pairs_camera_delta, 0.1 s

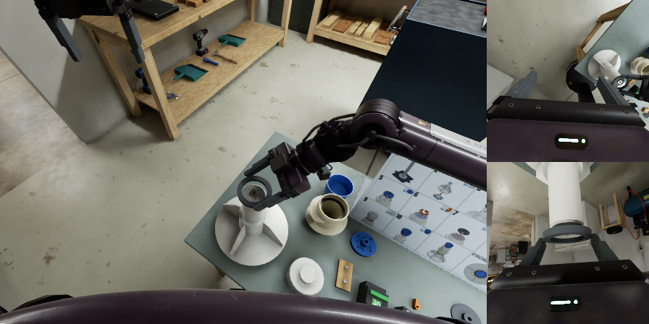R 27 64 532, -75 50 42, 21 79 -57, 82. L -253 -201 417, 0 58 81, 100 4 -3, 110. Base. Camera 1465, 0 -58 -81

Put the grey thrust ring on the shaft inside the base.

R: position x=+0 y=+7 z=+9 grip=-10 | L: position x=+0 y=+0 z=+0 rotation rx=+0.1 ry=+0.0 rz=+0.0
